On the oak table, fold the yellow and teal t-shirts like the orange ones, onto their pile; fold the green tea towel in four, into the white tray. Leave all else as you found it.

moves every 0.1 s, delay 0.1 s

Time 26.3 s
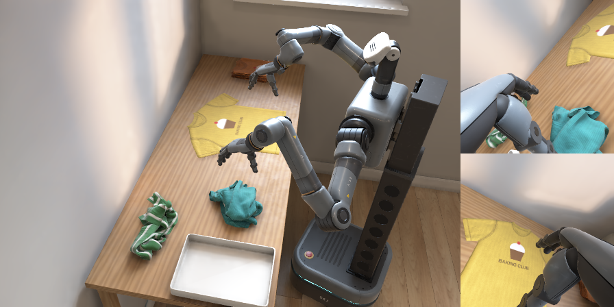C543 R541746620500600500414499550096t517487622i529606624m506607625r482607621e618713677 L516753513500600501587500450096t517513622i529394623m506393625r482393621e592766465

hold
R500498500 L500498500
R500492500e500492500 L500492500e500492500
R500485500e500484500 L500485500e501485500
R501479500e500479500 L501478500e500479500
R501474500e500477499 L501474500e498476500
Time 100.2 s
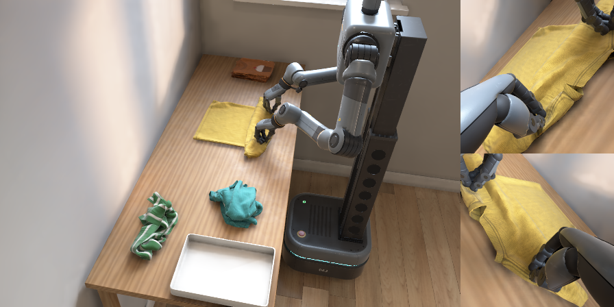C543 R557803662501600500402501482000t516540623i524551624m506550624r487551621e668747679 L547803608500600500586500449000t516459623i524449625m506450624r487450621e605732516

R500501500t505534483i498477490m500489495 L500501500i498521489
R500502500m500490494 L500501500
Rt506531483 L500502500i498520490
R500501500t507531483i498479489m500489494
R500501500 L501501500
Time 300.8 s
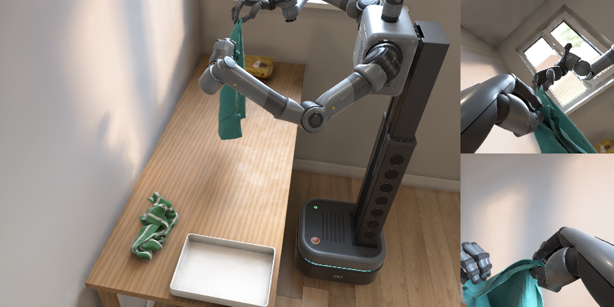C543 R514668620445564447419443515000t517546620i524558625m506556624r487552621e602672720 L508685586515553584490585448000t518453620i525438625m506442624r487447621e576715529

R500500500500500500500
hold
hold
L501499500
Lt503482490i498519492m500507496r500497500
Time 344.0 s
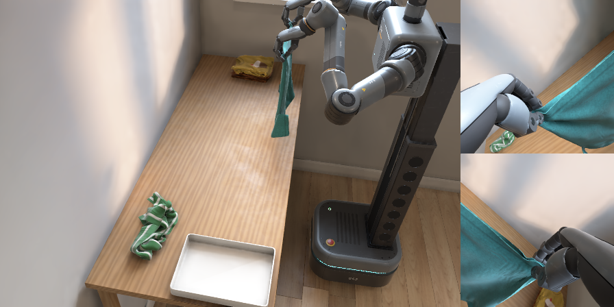C543 R570697670493600501401493509000t517546620i524558625m506556624r487552621e647698729 L558697601494600501596506474000t517453620i524442625m506445624r487450621e593693513

R497519515 L497519515500500499500
R494519512500501499500 L494519511
R491519506500501499500 L491518506500500499500
R488517498500500499500 L488517499500500499500
R485516493 L485517493500500499500
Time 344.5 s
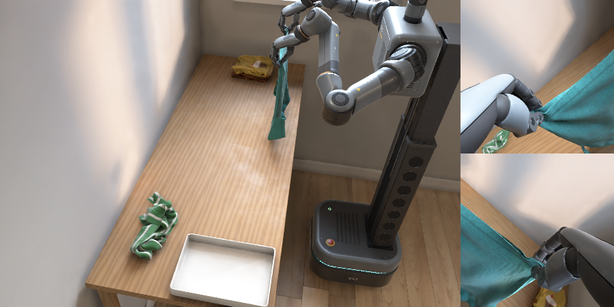C543 R568707675495600501401495509000t517546620i524558625m506556624r487552621e652701730 L556707607495600501596505474000t517453620i524442625m506445624r487450621e592696516

R483515491500500499500 L484517490500500499500
R483516490 L483516490
R483515491 L483515491
R484515491 L484515491e507508494
R484515491 L484515490e507509495
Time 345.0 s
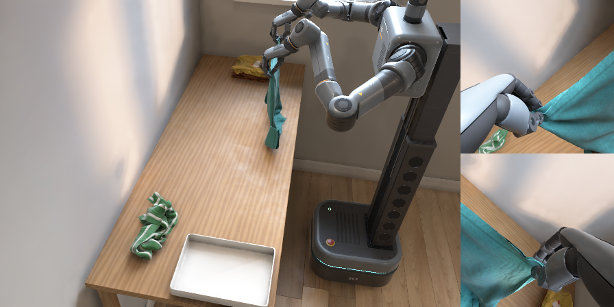C543 R559716671497600501400497509000t517546620i524558625m506556624r487552621e645704727 L547716603497600501597504474000t517453620i524442625m506445624r487450621e596699513

R484514490 L484514489e506507496
R484514489 L483514489500500500500
R484513489 L484514490
R483514490 L483514490
R483514491 L483514490
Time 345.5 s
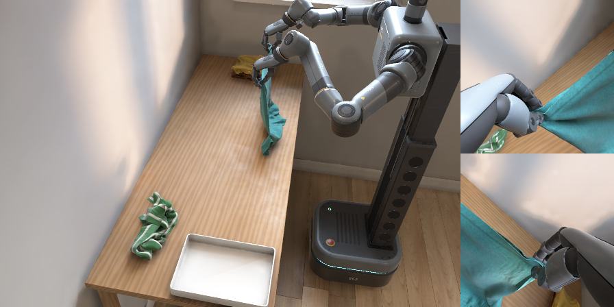C543 R550723665497600501400497509000t517546620i524558625m506556624r487552621e638708722 L538724597497600501597503474000t517453620i524442625m506445624r487450621e599702510

R483513492 L483513491
R483513492 L483513491
R483514492 L483514492
R484512492 L484513492
R490507495 L490507495
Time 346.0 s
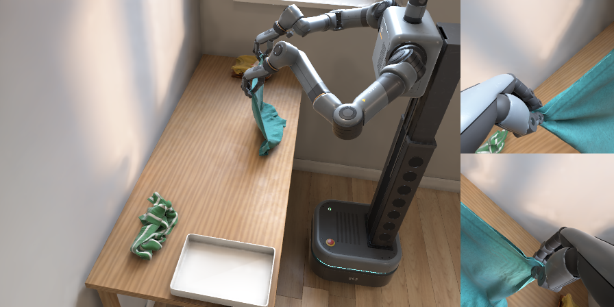C543 R541731660497600501400497509000t517546620i524558625m506556624r487552621e631711716 L528731592497600501597503474000t517453620i524442625m506445624r487450621e600704509

hold
L501499500
R501499501
hold
hold
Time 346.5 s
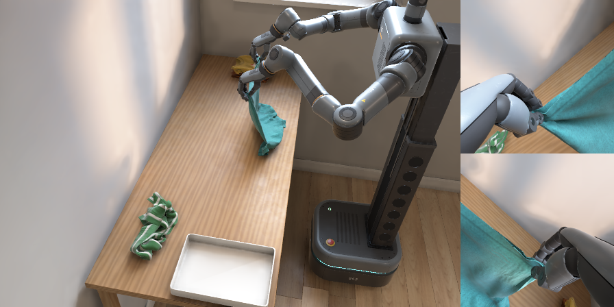C543 R538733659497600501400496509000t517546620i524558625m506556624r487552621e630712715 L526733591497600501597503474000t517453620i524442625m506445624r487450621e600705509

hold
R499500499
hold
hold
hold
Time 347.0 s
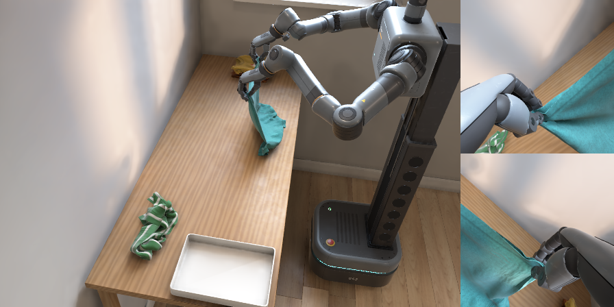C543 R538733659497600501400496509000t517546620i524558625m506556624r487552621e629712715 L526733591497600501597503474000t517453620i524442625m506445624r487450621e600705509

hold
hold
L500500500
hold
hold
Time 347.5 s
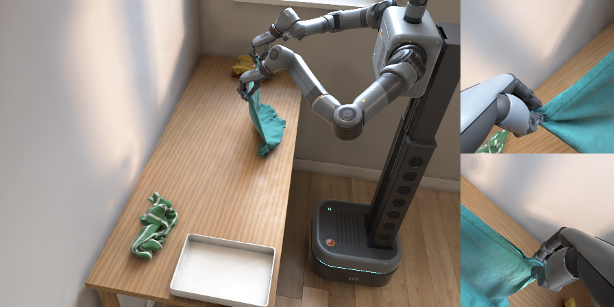C543 R538733659497600501400496509000t517546620i524558625m506556624r487552621e629712715 L526733591497600501597503474000t517453620i524442625m506445624r487450621e600705509

hold
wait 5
R492508503 L492508503
R484516505 L483516505
R480520506 L479520506500501500500
R480520506 L479520506
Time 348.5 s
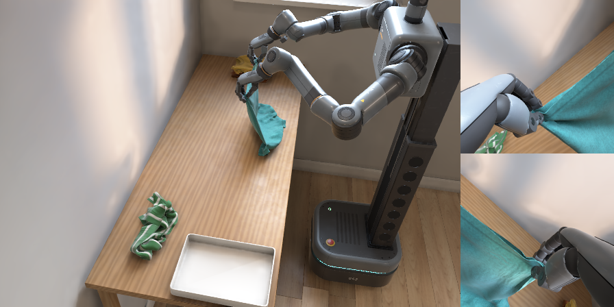C543 R535736660497600501401496509000t517546620i524558625m506556624r487552621e629713714 L523736592497600501597503474000t517453620i524442625m506445624r487450621e599706512

R481519507 L480519506
R482518507 L481518507
R482518507 L482518507
R481518507 L481518507
R480519508 L481519507
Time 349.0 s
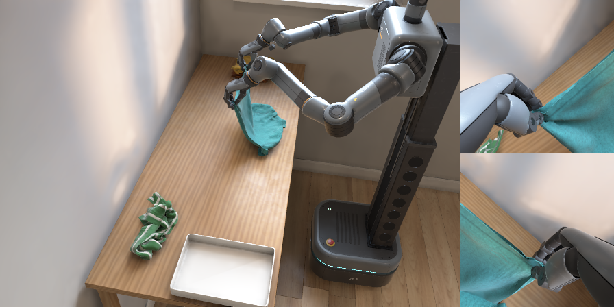C543 R524747664497600501400497509000t517546620i524558625m506556624r487552621e626715709 L511747596497600501596503474000t517453620i524442625m506445624r487450621e595709520

R480519508 L481519508
R481519508 L481519508
R483517508 L483517508
R490510505 L490510505
R497503501 L497503502
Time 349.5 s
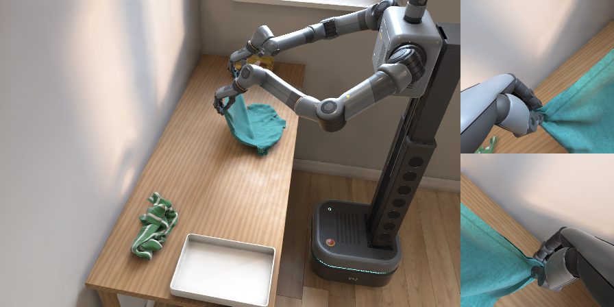C543 R513757668497600501400497509000t517546620i524558625m506556624r487552621e621716704 L501757600497600501596503474000t517453620i524442625m506445624r487450621e592712530

Le498496499
hold
hold
hold
hold
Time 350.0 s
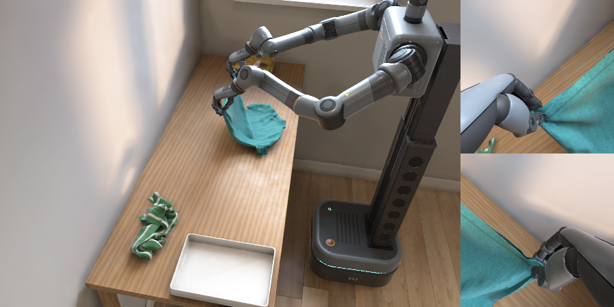C543 R512758668497600501400497509000t517546620i524558625m506556624r487552621e621716703 L500758600496600501596504474000t517453620i524442625m506445624r487450621e591711530

hold
R502499499 L502500499 B502500500
R504499499500499500500 L505500498 B504500500
R505500499 L506500498 B505500499
R506501499e504499506 L506500499 B506500499
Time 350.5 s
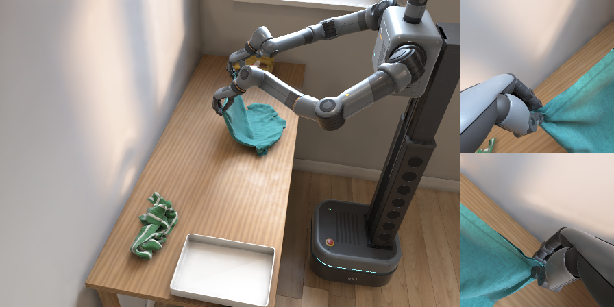C543 R512758668496600501400496509000t517546620i524558625m506556624r487552621e621716704 L500758600496600501596504474000t517453620i524442625m506445624r487450621e591711529

R508500499 L508500499 B508500499
R510499498 L509500498 B510500499
R511500497 L511500497 B511500499
R511501497 L512500497 B512500499
R512500497 L513501496 B513500499
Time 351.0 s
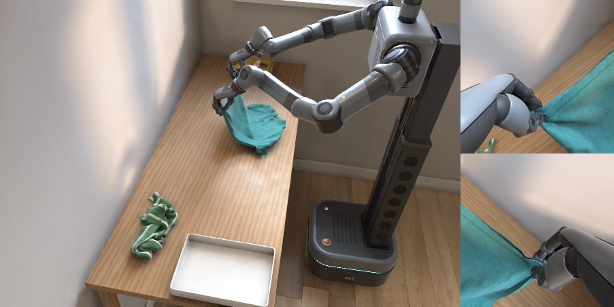C543 R513758668496600501400496509000t517546620i524558625m506556624r487552621e619717708 L500758600496600501596504473000t517453620i524442625m506445624r487450621e588713527

R514499496 L514500496 B514500498
R515500496 L515500496499499499500 B515500498
R515500496 L516500496 B516500498
R515501496 L516500496 B516500499
R515500495 L516500495 B516500499
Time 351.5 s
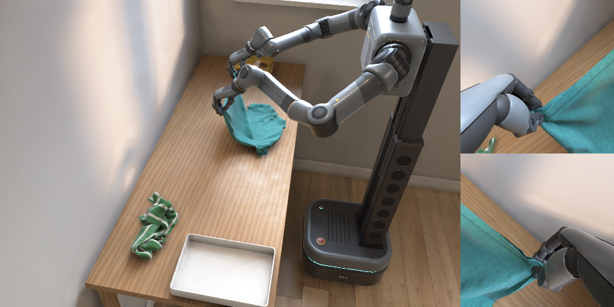C543 R513758668496600501400496509000t517546620i524558625m506556624r487552621e616719713 L501758600497600500596503474000t517453620i524442625m506445624r487450621e583714522

R516500495500499499500 L516499495 B516500498
R517499495 L518500495 B517500498
R517500496 L517500495 B516500498
R515500496 L516500496500499500500e508498488 B516500499
R515500495 L515500496 B516500499
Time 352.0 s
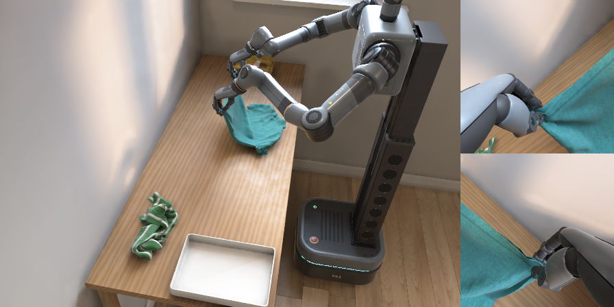C543 R513758668497600501400497509000t517546620i524558625m506556624r487552621e614720717 L501758600497600500596503473000t517453620i524442625m506445624r487450621e579715519

R515499495500499500500 L516500495 B516500499
R513500496 L514500495 B514500498
R513500497e507499505 L514500496 B513500498
R513500497e506498505 L513500497 B512500499
R511500497 L512500497 B511500499
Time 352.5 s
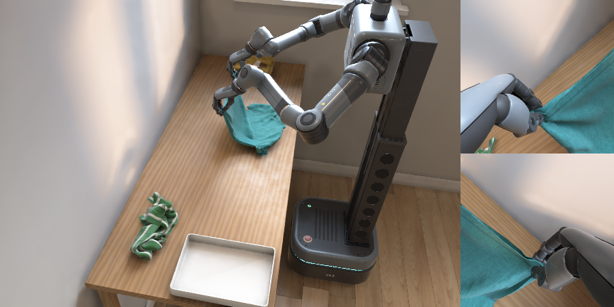C543 R513758668497600501400497509000t517546620i524558625m506556624r487552621e611720721 L501758600497600500596503474000t517453620i524442625m506445624r487450621e575715516

R509500497 L510500497 B510500499
R508499496 L509500497 B509500499
R507500496500499500500 L507500496500499500500 B507500500
R506500497 L506499497 B506500500
R505500499 L505499498 B504500500
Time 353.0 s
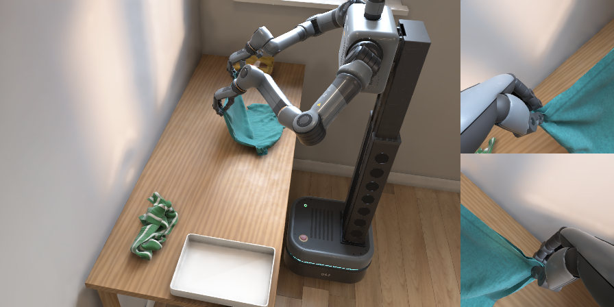C543 R513758668497600501400497509000t517546620i524558625m506556624r487552621e609720723 L501758600497600500596503474000t517453620i524442625m506445624r487450621e572715514

B503500500
L502500500
hold
hold
hold
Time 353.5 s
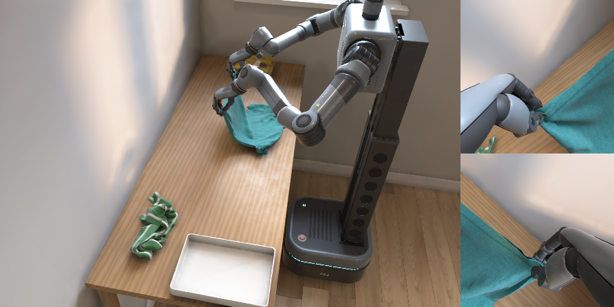C543 R513758668497600501400497508000t517546620i524558625m506556624r487552621e608721724 L501758600497600500597503474000t517453620i524442625m506445624r487450621e572715513

hold
hold
R493507502 L493507502
R486513505500500499500 L486513505500500499500
R483516506 L483516506
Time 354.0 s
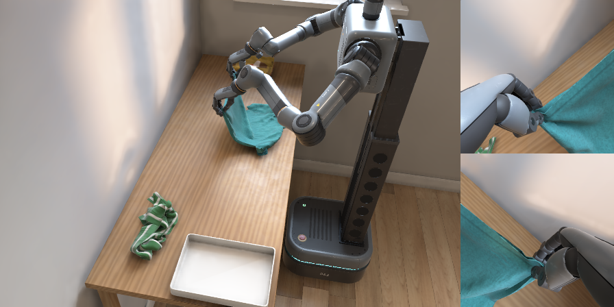C543 R512759668497600501400497508000t517546620i524558625m506556624r487552621e608721723 L500759600497600501597503474000t517453620i524442625m506445624r487450621e571715514

R483517506 L482516506500500499500
R484516505499500499500 L483516505500500499500
R485515504 L485516505
R485516505500501499500 L485516505500500499500
R484516505 L484516504
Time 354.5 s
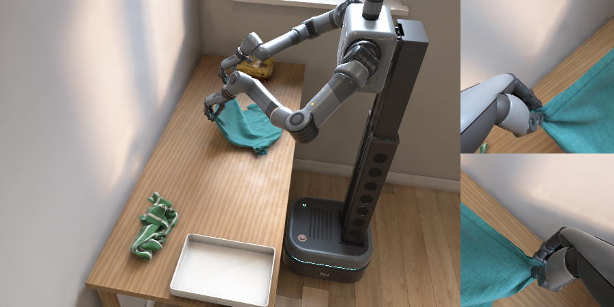C543 R503768671499600500400499508000t517546620i524558625m506556624r487552621e603723719 L491768603499600500597501474000t517453620i524442625m506445624r487450621e567719521

R483516505 L483516504499500499500
R483516504500500499500 L483516505
R484516504 L483516505500500499500
R484515505500500499500 L484515504500500499500
R484516504499500498500 L484515504500500499500
